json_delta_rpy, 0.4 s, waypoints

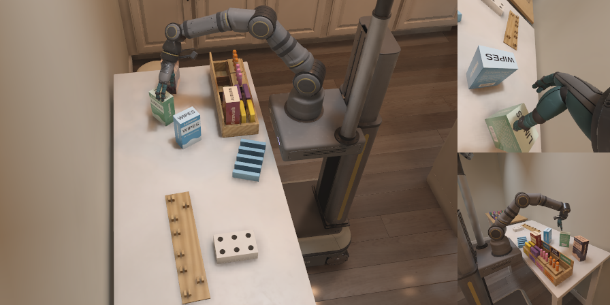R 568 -80 176, 7 -4 -100, 51 86 0, 74, tips 13 -4 105, 18 82 105, 3 82 105. Base. Camera 529 1254 1373, -9 -64 -76, -99 14 1

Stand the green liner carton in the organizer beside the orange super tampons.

{"arm": {"position": {"x": 23.6, "y": -34.1, "z": -7.0}, "rotation": {"roll": 1.9, "pitch": 3.1, "yaw": -20.7}, "thumb": {"thumb_x": 0.1, "thumb_y": 0.0, "thumb_z": 0.0}, "index": {"index_x": 0.0, "index_y": 0.2, "index_z": 0.0}, "middle": {"middle_x": 0.0, "middle_y": 0.2, "middle_z": 0.0}}, "base": {"forward": 0.0, "left": 0.1, "turn_left": 0.0}}
